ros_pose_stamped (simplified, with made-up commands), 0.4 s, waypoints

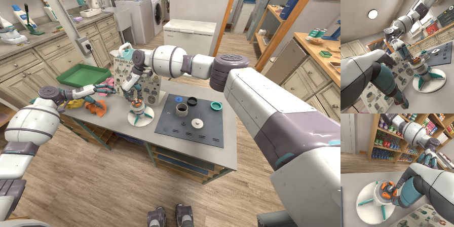R 712 167 166, -1 -3 -100, -40 92 -3, 17, tips 21 31 154, 23 84 155, 8 54 93. L 717 345 175, 22 -55 -80, -31 74 -60, 119, tips 21 14 152, 30 -130 154, 6 -130 154. Base. Head -6 52. Camera 148 -8 701, 61 -7 -79, -11 -99 0
right_pose: {position: {x: 0.7123, y: 0.1674, z: 0.1662}, orientation: {x: 0.205, y: -0.979, z: 0.014, w: 0.006}}
right_gripper: {position: 0.0173}
right_thumb: {thumb_x: 0.0213, thumb_y: 0.0315, thumb_z: 0.1536}
right_index: {index_x: 0.0228, index_y: 0.0841, index_z: 0.1551}
right_middle: {middle_x: 0.0085, middle_y: 0.0542, middle_z: 0.0927}
left_pose: {position: {x: 0.7170, y: 0.3450, z: 0.1747}, orientation: {x: -0.187, y: 0.931, z: -0.308, w: 0.059}}
left_gripper: {position: 0.1190}
left_thumb: {thumb_x: 0.0214, thumb_y: 0.0136, thumb_z: 0.1519}
left_index: {index_x: 0.0299, index_y: -0.1297, index_z: 0.1536}
left_middle: {middle_x: 0.0058, middle_y: -0.1302, middle_z: 0.1545}
base: {forward: 0.0000, left: 0.0000, turn_left: 0.000}
head: {pan: -0.109, tilt: 0.913}

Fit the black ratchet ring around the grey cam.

right_pose: {position: {x: 0.7126, y: 0.1671, z: 0.2111}, orientation: {x: 0.205, y: -0.979, z: 0.014, w: 0.006}}
right_gripper: {position: 0.0175}
right_thumb: {thumb_x: 0.0213, thumb_y: 0.0325, thumb_z: 0.1536}
right_index: {index_x: 0.0226, index_y: 0.0841, index_z: 0.1550}
right_middle: {middle_x: 0.0085, middle_y: 0.0538, middle_z: 0.0920}
left_thumb: {thumb_x: 0.0214, thumb_y: 0.0135, thumb_z: 0.1519}
left_index: {index_x: 0.0299, index_y: -0.1296, index_z: 0.1536}
left_middle: {middle_x: 0.0058, middle_y: -0.1301, middle_z: 0.1545}
base: {forward: 0.0002, left: 0.0001, turn_left: 0.000}
